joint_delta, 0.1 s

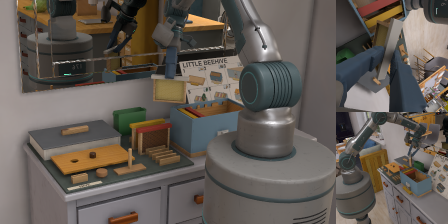R joints 9 43 78 13 83 -64, 587 -29 271, -36 28 -89, -69 56 46, 19. Torso joints 306. Base. Camera -911 869 748, 81 -48 -33, -50 -86 3

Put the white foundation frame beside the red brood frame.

R534477544526469545491 B500500500
